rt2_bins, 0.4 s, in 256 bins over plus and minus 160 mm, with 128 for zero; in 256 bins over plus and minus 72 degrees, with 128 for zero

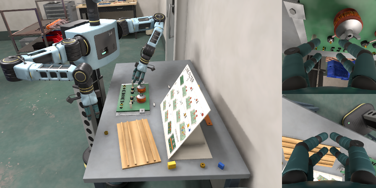R 299 -399 151, 0 0 -100, -81 59 0, 3, tips 19 -9 131, 19 9 131, -19 9 131, -19 -10 131. L 240 101 81, -34 -27 -90, 62 -78 0, 36, tips 18 27 131, 19 -25 131, -19 -25 131, -19 25 131. Base. Camera 882 -922 713, -44 73 -53, 87 48 -6

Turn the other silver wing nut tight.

0 129 127 127 128 128 128 248 128 128 128 128 128 128 128 128 128 128 128 128 159 116 127 128 128 128 178 128 129 128 128 128 128 128 128 128 128 128 128 128 128 128
